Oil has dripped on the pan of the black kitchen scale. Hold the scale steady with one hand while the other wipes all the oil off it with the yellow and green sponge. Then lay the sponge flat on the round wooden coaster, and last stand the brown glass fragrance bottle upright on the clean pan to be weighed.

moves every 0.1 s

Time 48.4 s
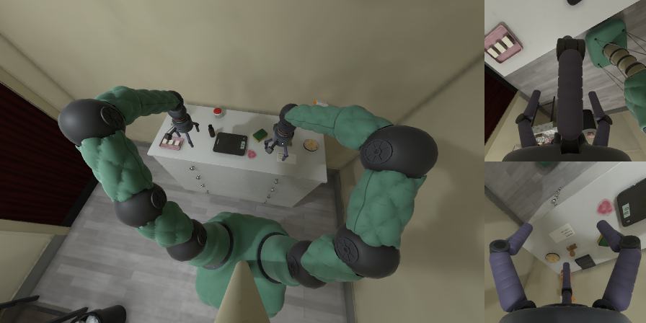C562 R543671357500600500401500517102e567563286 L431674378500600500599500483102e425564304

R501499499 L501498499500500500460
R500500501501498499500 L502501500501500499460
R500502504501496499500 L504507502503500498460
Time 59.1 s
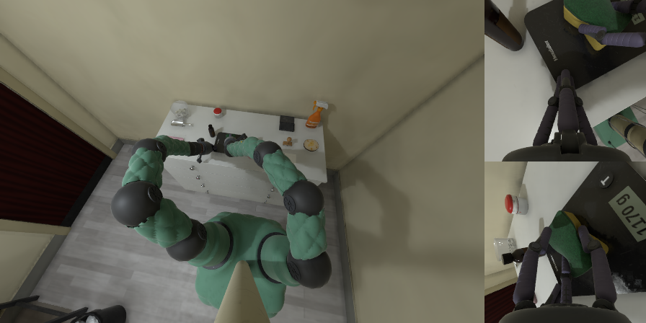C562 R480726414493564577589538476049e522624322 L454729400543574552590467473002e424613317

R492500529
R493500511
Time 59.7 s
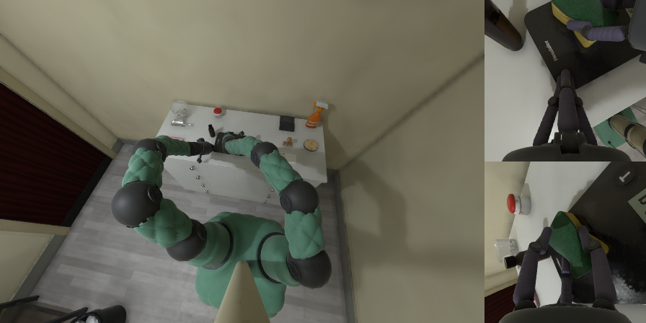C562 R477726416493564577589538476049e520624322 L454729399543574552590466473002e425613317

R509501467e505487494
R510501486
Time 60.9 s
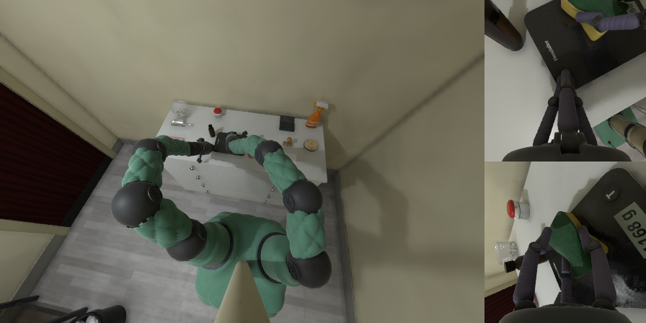C562 R482726418493564577589538476049e524623322 L454729399543574552590467473002e425613317

R504500466
R504494478
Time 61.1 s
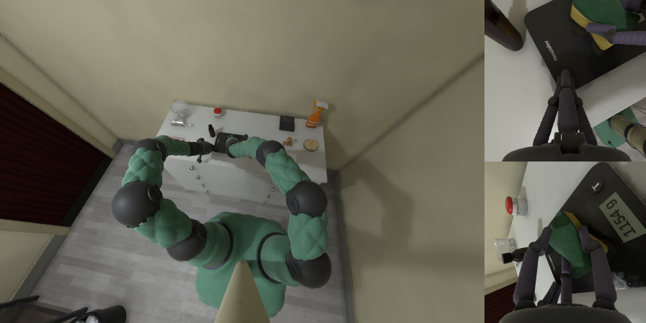C562 R483726411493564577589538476049e524620321 L454729399543574552590467473002e425613317

R505485488499502500500
R513471495498505500500
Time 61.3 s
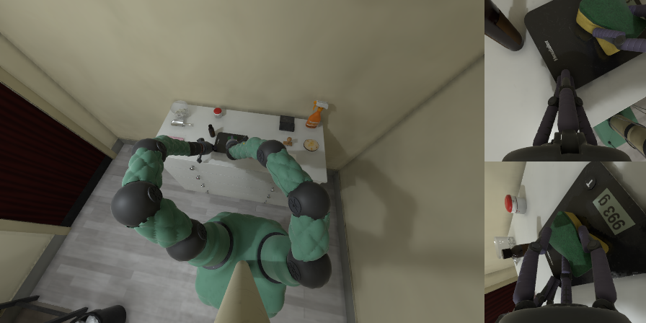C562 R483725408493564576589538476049e525618320 L454729399543574552590467473002e425613317

R522458499497507501500
R535453500496510501500
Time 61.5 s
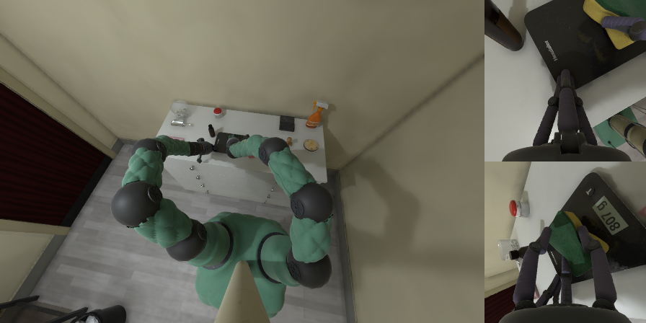C562 R486718408496565576588538472049e527612319 L454729399543574552590466473002e425613317

R545454500495511501500
R554458500495513501500
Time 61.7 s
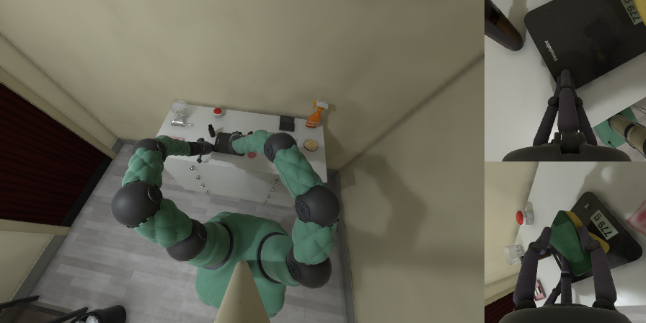C562 R493711408500567574586538466049e530605318 L454729399543574552590467473002e425613317

R557462500495513501500
R553472499496512501500
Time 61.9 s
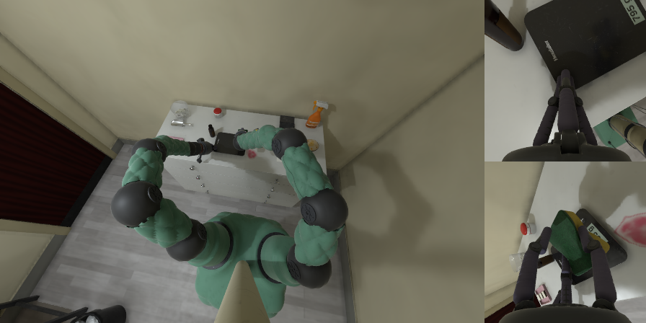C562 R502704408504569572583538459049e535599316 L454729399543574552590467473002e424613317

R546480499496511500500
R539487499497509500500
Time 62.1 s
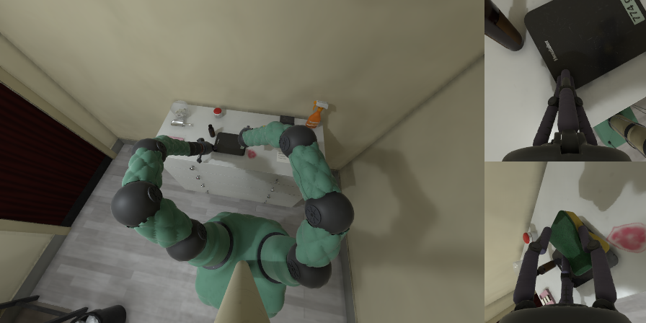C562 R510701408509570571580537453049e540595315 L454729399543574552590467473002e424613317

R534490500498508500500
R525492500499506500500
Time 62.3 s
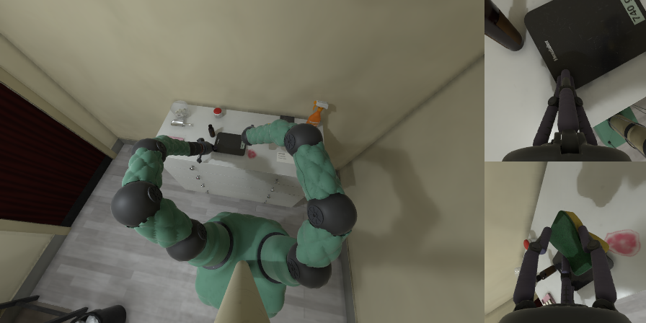C562 R515699409512571569578537449049e542593315 L454729399543574552590467473002e424613317

hold
hold
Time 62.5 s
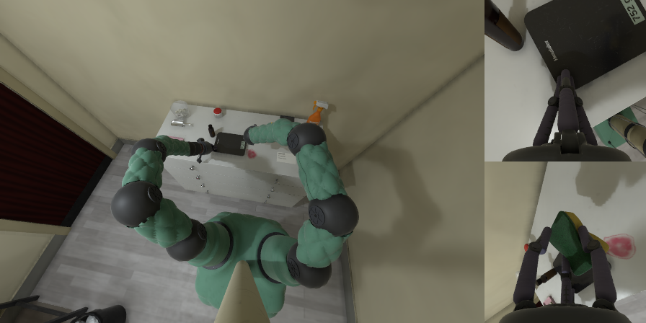C562 R518699408513572568576536447049e544592315 L454729399543574552590467473002e424613317

hold
hold
